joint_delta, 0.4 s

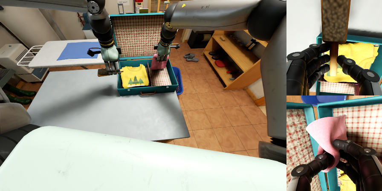R joints 114 4 -126 69 -52 16 -33, 720 -23 139, 35 8 -93, -90 -22 -36, 7, tips 0 -10 144, 23 7 145, 0 15 148, -23 6 145. L joints 131 37 -124 110 -73 27 -8, 505 223 191, -1 0 -100, 96 26 0, 11, tips 0 14 144, 23 -16 147, 0 -15 146, -23 -14 146. Torso joints 703. Base. Head 8 58. Camera 124 11 575, 52 7 -85, 14 -99 0

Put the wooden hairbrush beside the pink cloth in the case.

R493529504561529427518493t500509496i500497499m500490497r500499499 L500500500500500500500489t500489496i500505498m500508497r500507498 B500500500
